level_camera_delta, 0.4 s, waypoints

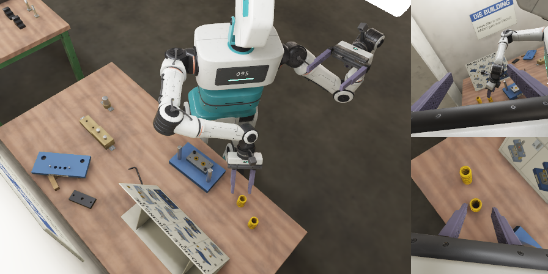R 229 1188 512, 2 88 -47, -100 3 1, 57. L 475 792 770, -75 15 -64, -61 22 76, 128. Base. Camera 1283, 6 84 54, 100 -7 0

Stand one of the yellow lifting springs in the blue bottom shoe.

R510498473492493503500 L500500500 B500500500
